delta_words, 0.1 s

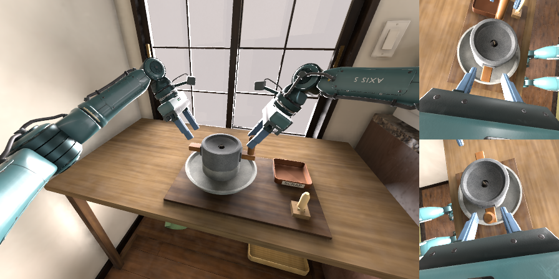R 130 264 427, -50 85 13, 25 0 97, 50. L -57 261 474, 51 85 -12, -23 0 -97, 55. Base. Head 7 32. Camera 448, 0 53 85, 100 0 0

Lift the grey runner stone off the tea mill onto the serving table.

R right 1 down 14 tipaway 0 close 5 L right 1 down 15 away 1 cw 1 close 9 B500500500
